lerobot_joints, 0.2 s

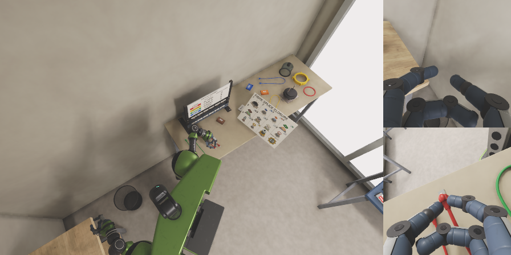R joints 69 7 84 -68 -97 -127, 54 -607 923, -60 26 -75, 67 67 -31, 0, tips 0 -14 147, 12 8 143, -12 -22 97. L joints 17 -18 144 57 -63 74, 509 240 1205, 92 10 -39, 22 -94 27, 0, tips 0 13 145, 12 -21 147, -12 21 97. Torso joints 728. Base. Camera -102 15 2552, 22 -39 -89, -91 -40 -5
{"right_j1.pos": 68.6, "right_j2.pos": 6.9, "right_j3.pos": 84.0, "right_j4.pos": -67.6, "right_j5.pos": -96.6, "right_j6.pos": -127.3, "right_grip.pos": 0, "right_thumb_x.pos": 0.0, "right_thumb_y.pos": -13.6, "right_thumb_z.pos": 147.0, "right_index_x.pos": 11.5, "right_index_y.pos": 8.5, "right_index_z.pos": 143.0, "right_middle_x.pos": -11.5, "right_middle_y.pos": -21.8, "right_middle_z.pos": 97.5, "left_j1.pos": 17.2, "left_j2.pos": -18.3, "left_j3.pos": 144.4, "left_j4.pos": 57.4, "left_j5.pos": -63.1, "left_j6.pos": 74.3, "left_grip.pos": 0, "left_thumb_x.pos": 0.0, "left_thumb_y.pos": 12.9, "left_thumb_z.pos": 145.3, "left_index_x.pos": 11.5, "left_index_y.pos": -21.2, "left_index_z.pos": 146.6, "left_middle_x.pos": -11.5, "left_middle_y.pos": 21.5, "left_middle_z.pos": 97.2, "t1.pos": 727.8, "forward.pos": 0.0, "left.pos": 0.0, "turn_left.pos": 0.0}

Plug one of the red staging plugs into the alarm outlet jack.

{"right_j1.pos": 70.4, "right_j2.pos": 4.4, "right_j3.pos": 94.2, "right_j4.pos": -60.0, "right_j5.pos": -98.2, "right_j6.pos": -127.4, "right_grip.pos": 0, "right_thumb_x.pos": 0.0, "right_thumb_y.pos": 0.3, "right_thumb_z.pos": 141.7, "right_index_x.pos": 11.5, "right_index_y.pos": -13.8, "right_index_z.pos": 129.7, "right_middle_x.pos": -11.5, "right_middle_y.pos": -22.0, "right_middle_z.pos": 96.8, "left_j1.pos": 17.2, "left_j2.pos": -18.3, "left_j3.pos": 144.3, "left_j4.pos": 57.5, "left_j5.pos": -63.1, "left_j6.pos": 74.3, "left_grip.pos": 0, "left_thumb_x.pos": 0.0, "left_thumb_y.pos": 12.6, "left_thumb_z.pos": 145.3, "left_index_x.pos": 11.5, "left_index_y.pos": -21.6, "left_index_z.pos": 147.3, "left_middle_x.pos": -11.5, "left_middle_y.pos": 21.6, "left_middle_z.pos": 97.0, "t1.pos": 727.8, "forward.pos": 0.1, "left.pos": 0.0, "turn_left.pos": 0.0}
